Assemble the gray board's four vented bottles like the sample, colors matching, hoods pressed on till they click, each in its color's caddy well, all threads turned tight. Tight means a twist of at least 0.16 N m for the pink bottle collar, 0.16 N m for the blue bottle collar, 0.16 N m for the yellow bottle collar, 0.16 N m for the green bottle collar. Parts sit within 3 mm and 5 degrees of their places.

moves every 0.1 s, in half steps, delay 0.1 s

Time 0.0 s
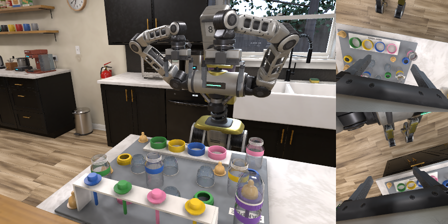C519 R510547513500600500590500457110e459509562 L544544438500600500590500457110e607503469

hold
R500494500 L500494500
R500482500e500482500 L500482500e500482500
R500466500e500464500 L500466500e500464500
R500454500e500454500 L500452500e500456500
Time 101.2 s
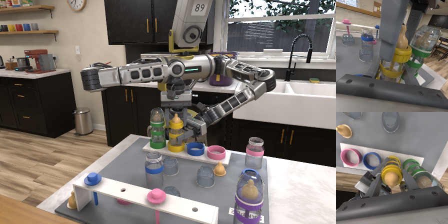C519 R505582447500600500400500508055e433534443 L501593445419517444443500582054e606549494

R500502500500606500500
R500504500500606500500
R500504500500600500510
R500504500500564500509e502490502
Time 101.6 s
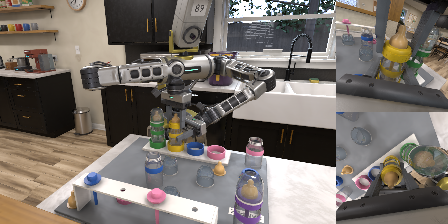C519 R505582447500600500435500576055e433534444 L501593445419517444443500582054e606549494

hold
hold
hold
R500500500500500500500
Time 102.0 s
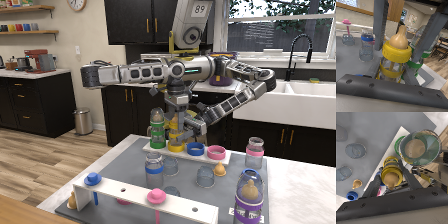C519 R505583447500600500459500591064e433533444 L501593445419517444443500582054e606549494

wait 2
R500498500500456500500
R500498500500414500500
R500500500500398500500
R500500500500396500500
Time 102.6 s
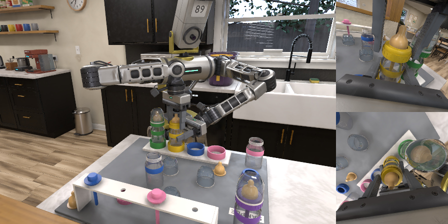C519 R505582447500600500433500574064e433533444 L501593445419517444443500582054e606549494

R500500500500396500500
R500500500500396500500
R500500500500396500500e500496500
R500500500500396500500
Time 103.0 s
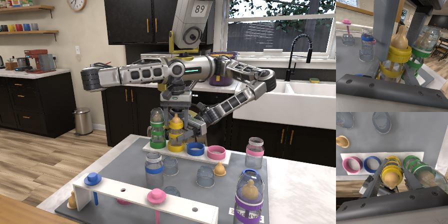C519 R505582447500600500400500507064e433535443 L501593445419517444443500582054e606549494

R500498500500396500500
R500500502500394500500
R500500500500394500500
R500500500500396500500
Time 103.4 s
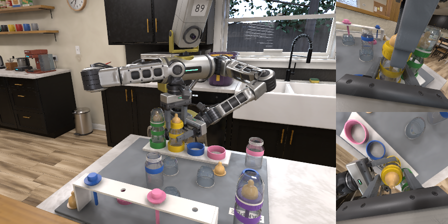C519 R505582447500600500424500435064e433535443 L501593445419517444443500582054e606549494

R500498500500396500500
R500498500500396500500e502498500
R500500500500396500500
R500500500500396500500
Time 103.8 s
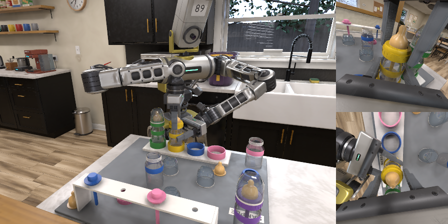C519 R505582447500600500490500400064e434536443 L501593445419517444443500582054e606549494

R500500500500396500500
R500500500500396500500
R500500500500396500500e502502500
R500500500502396500500
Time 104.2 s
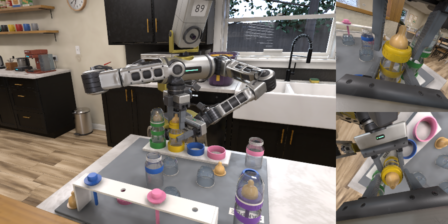C519 R505582447500600500562500422064e434537443 L501593445419517444443500582054e606549494

R500500500502396500500
R500500500500396500500e502500500
R500498500500396500500
R500498500500402500485
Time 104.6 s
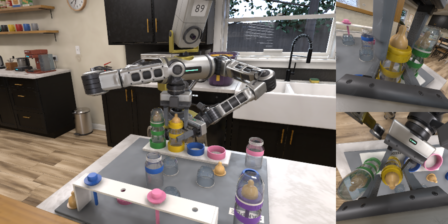C519 R505582447500600500599500487064e434538443 L501593445419517444443500582054e606549494

R500500500500438500500
hold
R500500500500496500500
R500500500500506500500
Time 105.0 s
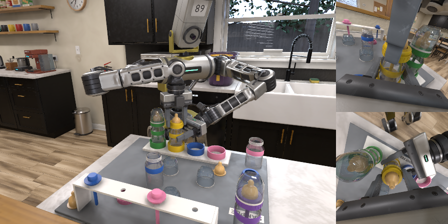C519 R505582447500600500594500533055e434538443 L501593445419517444443500582054e606549494

R500502500500544500492
R500504500500584500500
R500504500500602500500e498490502
R500504500500606500500
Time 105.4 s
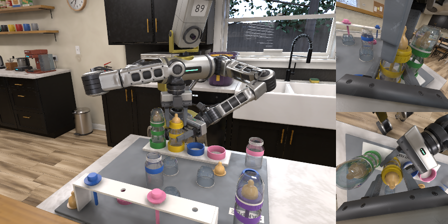C519 R505582447500600500600500503055e434538443 L501593445419517444443500582054e606549494

R500504500500606500500
R500504500500606500500
R500504500500606500500
R500504500500606500500
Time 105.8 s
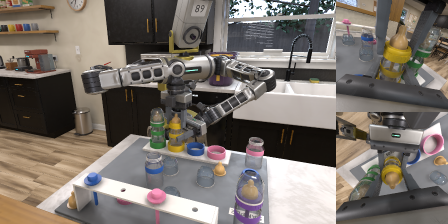C519 R505582447500600500574500433055e434537443 L501593445419517444443500582054e606549494

R500504500500606500500
R500504500500606500500e498490502
R500504500500606500500
R500504500500606500500
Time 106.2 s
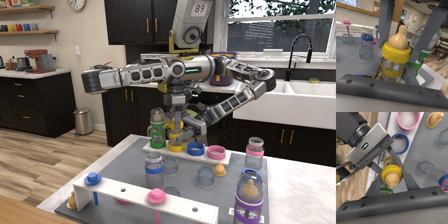C519 R505582447500600500506500400055e434536443 L501593445419518444443500582054e606549494

R500504500500608500500
R500504500500608500500
R500504500500606500500
R500504500500606500500
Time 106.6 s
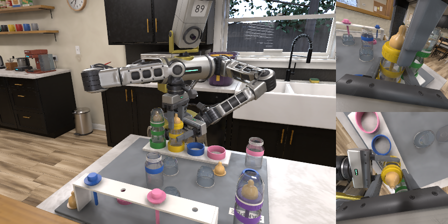C519 R505582447499600500433500425055e434536443 L501593445419518444443500582054e606549494

R500504500500606500500e498490502
R502504500498606500500
R500504500498606500500
R500504500500604500500
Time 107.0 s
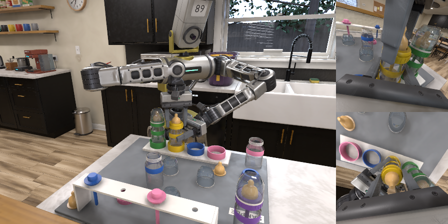C519 R505582447499600500400499493055e433534443 L501593445419517444443500582054e606549494

R500504500500596498500
R500504500500582500500
R502504500500550500500
R502504500500520500500
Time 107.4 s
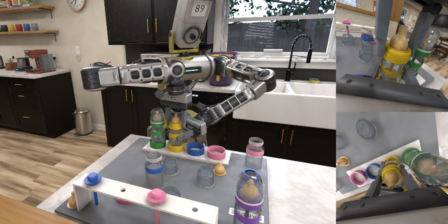C519 R505583447500600500419500558055e433534443 L501593445419518444444500583054e606549494

hold
R500504500
R500504500500508498500
R500504500500526498500
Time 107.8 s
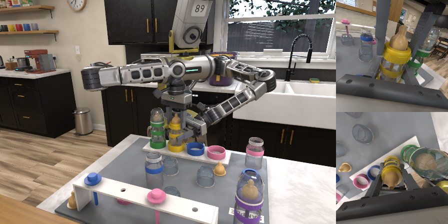C519 R505583447499600500423499564055e434534443 L501593445418517445444500583054e607550495

R500504500500544500500
R502504500500534500500
R502502500500518500500
hold
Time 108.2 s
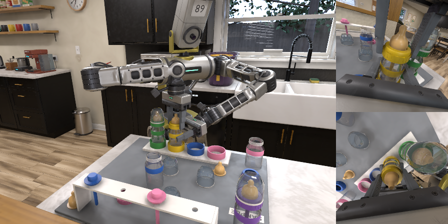C519 R505583447499600500436499577056e433534443 L501593445418518446445500583054e607550495

hold
R500502498500504500511 L500498498498496500514
hold
hold
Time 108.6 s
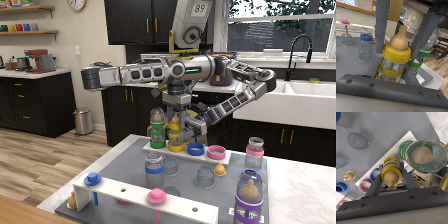C519 R505583447500600500438500578063e433534443 L501592445418517445444500583068e607550495

hold
hold
hold
R500470500 L522498514
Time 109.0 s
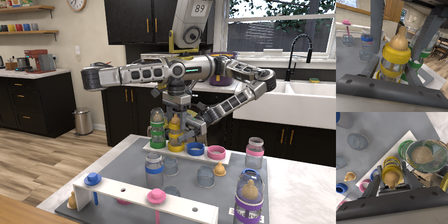C519 R505583447499600500439500579066e433534443 L501592445419517444443500582068e606549494

R500438498e502468502 L544492530
R500424488500494500500 L562488536
R494432474500488500506 L566488532
R488478446500478500500 L572492516
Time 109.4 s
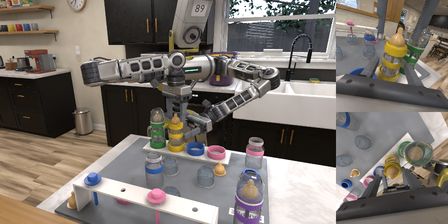C519 R505572446500600500437500578066e434529444 L509591450419517444443501582068e614548499

R486528424500468500500 L574492500
R487554420500466500500 L572496492
R486558426500468500500 L568496490e544532566
R486562428498468500500 L566500488e532512550
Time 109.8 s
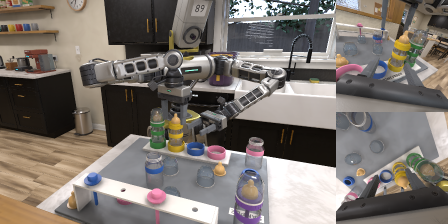C519 R502574432500600501423500564072e432532444 L524589451419517444443500582068e627551513

R486568424498468500500 L560500488
R486568428500470500500 L542498492
R488560438500472500500 L518496496
R492540458498482500500 L504500500
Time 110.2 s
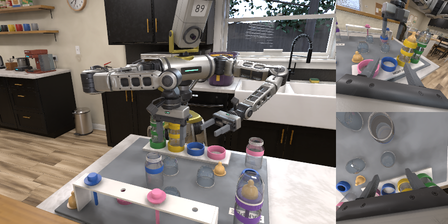C519 R499588417500600501410499544072e433537443 L537589449419517444443501582068e632548520

R498518482498492498500
hold
hold
R500504500
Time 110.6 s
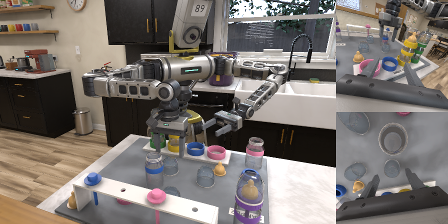C519 R498593411500600500407500536072e433539443 L537589449419517444443500582068e632547520

R500530500
R500560502
R500572502500500502500
R500564502
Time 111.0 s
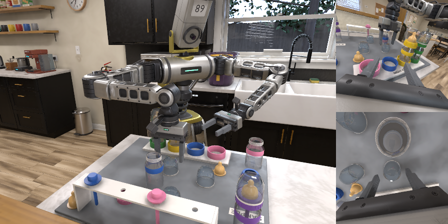C519 R498599411501600500407500537072e433542443 L537589449419517444443500582068e632547520

R500538502
R500512500
hold
R500498500498500500481
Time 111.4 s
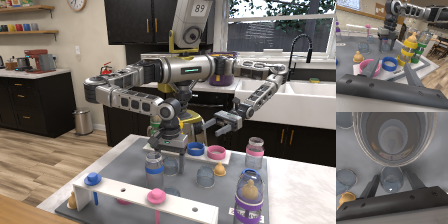C519 R498608412500600500407500537072e434545443 L537589449419517444443500582068e632547520

hold
R500500500
hold
hold
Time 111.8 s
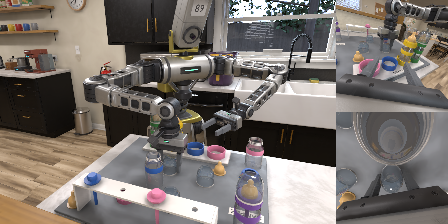C519 R498608412500600499407500537054e434545443 L537589449419517444443500582068e632547520

hold
R500470502e498484500
R502438504500498500500e496470500
R504412516500488500500
R506400532502478500500
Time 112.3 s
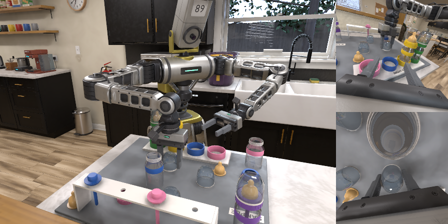C519 R499602412500600499407500536054e434541443 L537589449419517444443500582068e632547520

R508396546502468500500
R510400556500460500500
R512406566500454500500
R514414574500450500500
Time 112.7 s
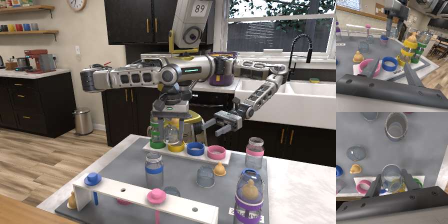C519 R500580421500600499401500514054e432535444 L537589449419517444443500582068e632547520

R515424582502442502500
R515440588502438502500
R515486582502442500500
R514534566502454500500
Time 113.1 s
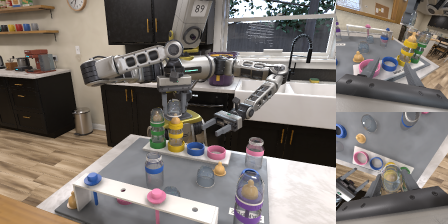C519 R503564438500600499404499473054e434529444 L537589449419517444443500582068e632547520

R508560538502472500500e498516498
R504562514
R500540502
hold
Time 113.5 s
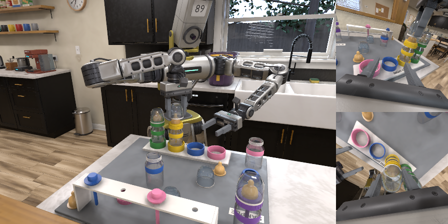C519 R505573448500600500412499452054e435532443 L537589449419517444443500582068e632547520

hold
hold
R498504498
R498508498
R498510500
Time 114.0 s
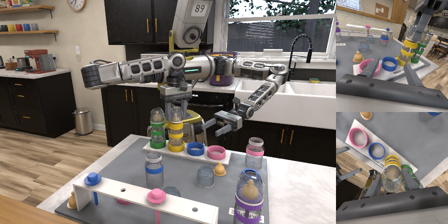C519 R505576447500600500412500452054e434533443 L537589449419517444443500582068e632547520

R498510500
R500510500
R500508500
hold
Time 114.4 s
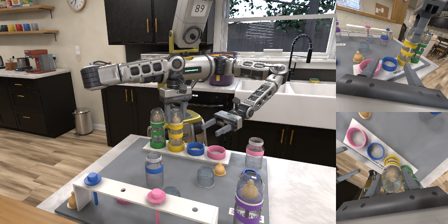C519 R505578447500600500412500452054e433533443 L537589449419517444443500582068e632547520

hold
hold
R500500500500500500512
hold
hold
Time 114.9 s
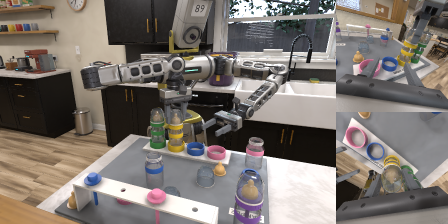C519 R505578447500600500412500452060e433534443 L537589449419517444443500582068e632547520

hold
R500514498
R500538498
R500550500
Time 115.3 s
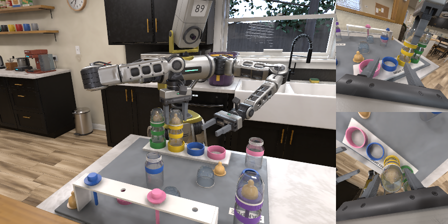C519 R505579447500600500412500452067e433534443 L537589449419517444443500582068e632547520

R500546500
R500536500
R500530502500500498500
R498530502
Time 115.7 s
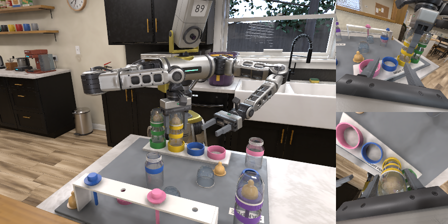C519 R505588447500600500412500452067e433538443 L537589449419517444443500582068e632547520

hold
hold
hold
hold
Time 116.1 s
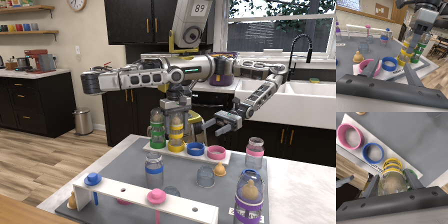C519 R505588447501600499412501452067e432538444 L537589449419517444443501582068e632547520

R498498502
R498464502
R500422498e504462500
R498396498
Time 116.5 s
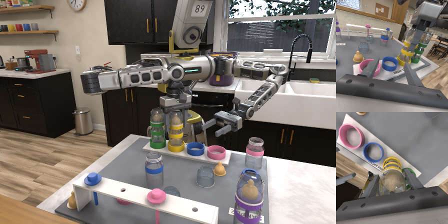C519 R505583447500600500412500452067e433537443 L537589449419517444443500582068e632547520

R494396486
R488412468500496500504
R478450438500494500500
R471490412500492502500
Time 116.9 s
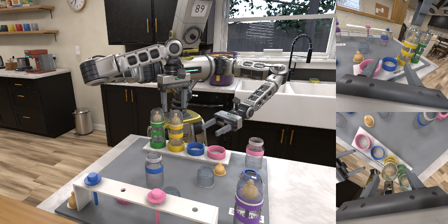C519 R503563442501600500413501451071e433529444 L537589449419517444443500582068e632547520

R465520400500490502500
R465534400500490500500
R467542402500492500500
R467546404498492500500
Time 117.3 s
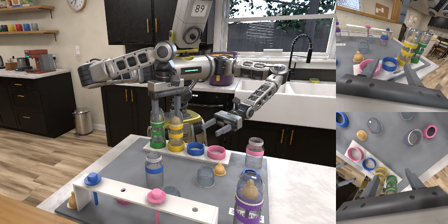C519 R496567422501600501416501445071e431532445 L537589449419517444443500582068e632547520

R467548404498490500500
R469548408498490500500
R473546418498492500500
R478540434498494500500e516504490
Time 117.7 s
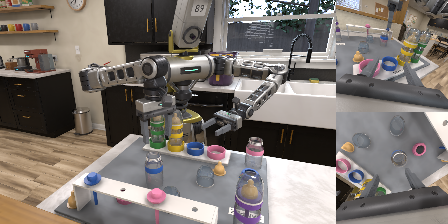C519 R489576402501600501420501440071e431536444 L537589449419517444443500582068e632547520

R488524462
R496508486
hold
hold
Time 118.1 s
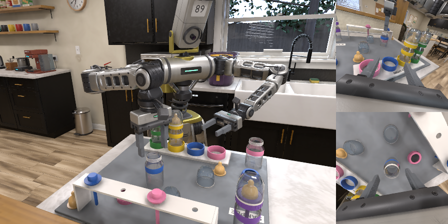C519 R486580395501600500421501438071e433536443 L537589449419517444443500582068e632547520

R502522500
R502544500500498502500
R500560500
R500562498
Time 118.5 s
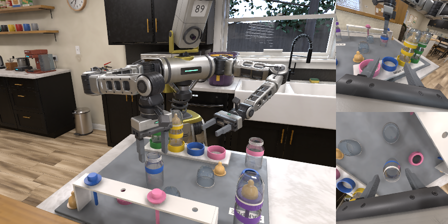C519 R486587395500600500422500438071e433538443 L537589449419517444443500582068e632547520

R500556500
R500544500
R500524500
R500508500
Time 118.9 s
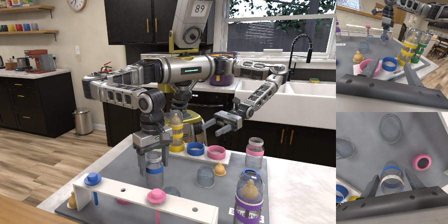C519 R486597395500600500422500437071e433542443 L537589449419517444443500582068e632547520

hold
R500500500500500500479
hold
hold
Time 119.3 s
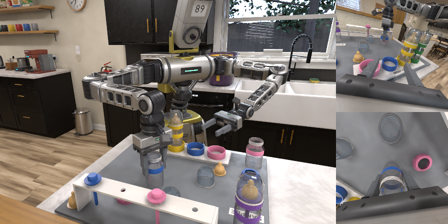C519 R486598395500600500422500438055e433542443 L537589449419517444443500582068e632547520

hold
R500500500500500500494
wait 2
R512476514500496500500
R526452532500494500500
R544448554498488500500
R558458570500484500500
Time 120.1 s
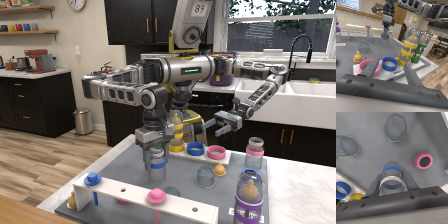C519 R489593398500600500423500436055e433541443 L537589449419517444443500582068e632547520

R567468578500482500500
R569476582502482500500
R569484584502482500500e534488484
R569486584502482500500e542484482
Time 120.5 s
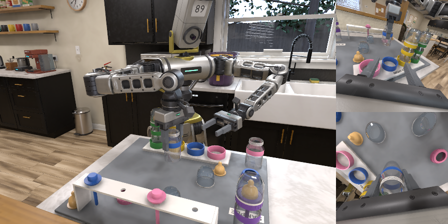C519 R503586414500600499432499426055e436539442 L537589449419517444443500582068e632547520

R569492584500482500500
R567498580500482500500
R560508570502484500500
R546518554502486500500
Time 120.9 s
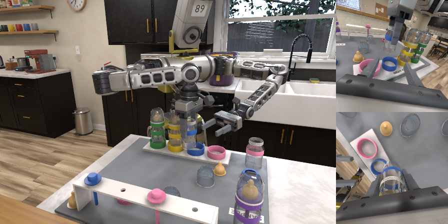C519 R518584432499600499443499418055e446536438 L537589449419517444443500582068e632547520

R526514530
R508504510500498498500
hold
hold
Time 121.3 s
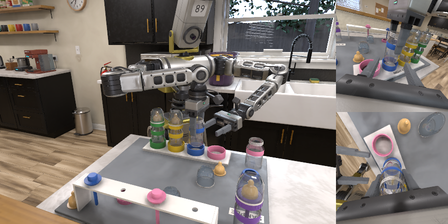C519 R524586440500600500448499415055e452537436 L537589449419517444443500582068e632547520

hold
hold
R498518500
R498536498
R498542498
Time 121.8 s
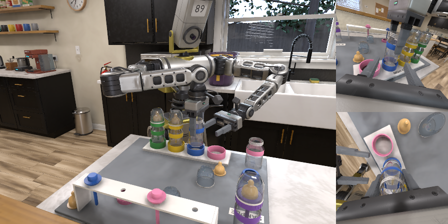C519 R524587440500600500448500415055e452538436 L537589449419517444443500582068e632547520

R498538500500500500512
R500524500
hold
R500500500
